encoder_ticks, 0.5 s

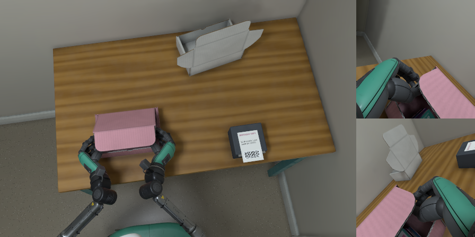R joints 10 14 -36 123 -44 -75 129, 525 -104 919, 84 34 -42, 37 -93 -1, 0, tips 16 40 124, 22 56 126, 4 52 125, -13 49 121, -27 49 110. L joints 17 24 -43 123 -40 -81 139, 521 107 917, 85 -33 -41, -36 -93 0, 3, tips 16 -40 124, 22 -59 127, 4 -57 126, -12 -49 121, -24 -51 109. Torso joints 238. Base. Camera 179 -152 2111, 31 -3 -95, -10 -99 0
2164,2210,1641,3448,1550,1199,3517,0,16,40,124,22,56,126,4,52,125,-13,49,121,-27,49,110,2243,2321,1553,3451,1598,1122,3626,3,16,-40,124,22,-59,127,4,-57,126,-12,-49,121,-24,-51,109,238,0,0,2048

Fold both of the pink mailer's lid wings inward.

2167,2209,1640,3446,1556,1199,3512,0,16,53,119,20,43,121,4,48,123,-13,49,121,-27,50,110,2201,2373,1562,3544,1609,1098,3607,36,15,-20,124,21,-80,124,4,-74,125,-12,-74,122,-27,-74,109,238,0,0,2048
